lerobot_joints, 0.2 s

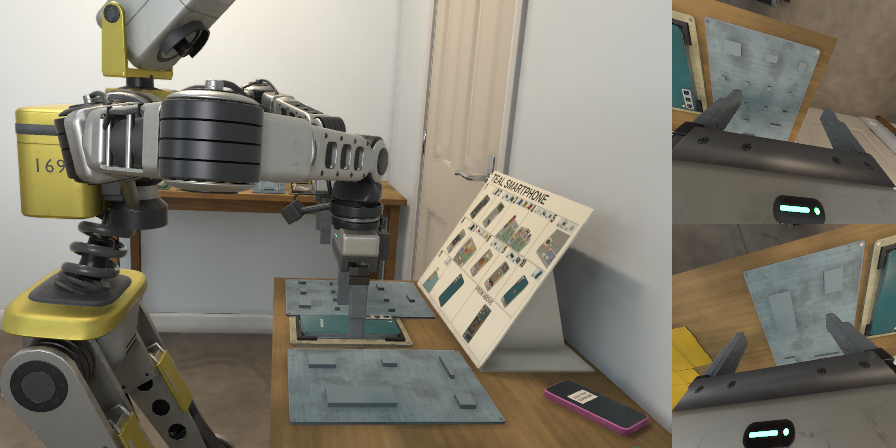R joints 101 57 -105 120 -87 83 -121, 375 -217 128, 0 0 -100, -6 100 0, 110. L joints 110 65 -114 127 -87 80 -117, 348 250 127, 0 0 -100, -6 100 0, 110. Torso joints 392. Base. Camera 308 -992 423, 5 97 -22, 100 -4 5
{"right_j1.pos": 101.4, "right_j2.pos": 57.1, "right_j3.pos": -104.5, "right_j4.pos": 120.5, "right_j5.pos": -87.0, "right_j6.pos": 82.7, "right_j7.pos": -121.2, "right_grip.pos": 100, "left_j1.pos": 109.8, "left_j2.pos": 65.1, "left_j3.pos": -113.9, "left_j4.pos": 126.6, "left_j5.pos": -86.9, "left_j6.pos": 80.4, "left_j7.pos": -117.1, "left_grip.pos": 100, "t1.pos": 392.0, "forward.pos": 0.0, "left.pos": 0.0, "turn_left.pos": 0.0}

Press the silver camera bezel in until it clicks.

{"right_j1.pos": 101.4, "right_j2.pos": 57.1, "right_j3.pos": -104.5, "right_j4.pos": 120.5, "right_j5.pos": -87.1, "right_j6.pos": 82.7, "right_j7.pos": -121.1, "right_grip.pos": 100, "left_j1.pos": 109.9, "left_j2.pos": 65.5, "left_j3.pos": -113.9, "left_j4.pos": 126.6, "left_j5.pos": -86.8, "left_j6.pos": 80.8, "left_j7.pos": -117.4, "left_grip.pos": 100, "t1.pos": 392.0, "forward.pos": 0.0, "left.pos": 0.0, "turn_left.pos": 0.0}
